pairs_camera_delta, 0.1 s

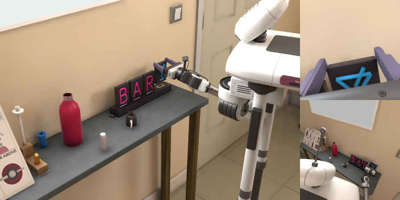R 60 -199 2112, -72 -48 50, 68 -35 64, 81. Base. Camera 1015, -1 -88 -48

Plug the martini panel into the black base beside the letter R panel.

position x=+0 y=+6 z=+2 grip=-10 | base forward=+0 left=+0 turn_left=+0.0
